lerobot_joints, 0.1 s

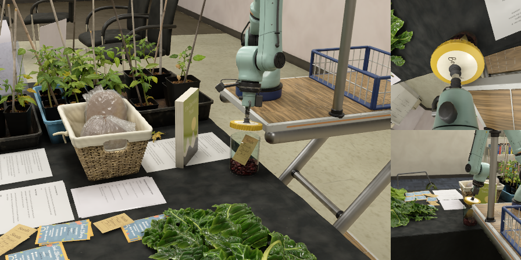R joints -68 22 2 146 46 -5 36, 426 215 160, 14 24 -96, -19 -95 -26, 0. Camera 996 1488 705, -28 -88 -38, -95 30 1
{"j1.pos": -67.7, "j2.pos": 22.1, "j3.pos": 1.9, "j4.pos": 145.6, "j5.pos": 45.5, "j6.pos": -5.1, "j7.pos": 35.6, "grip.pos": 0}

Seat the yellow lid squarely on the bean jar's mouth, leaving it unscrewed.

{"j1.pos": -67.7, "j2.pos": 22.3, "j3.pos": 1.9, "j4.pos": 145.4, "j5.pos": 45.5, "j6.pos": -5.1, "j7.pos": 35.7, "grip.pos": 0}
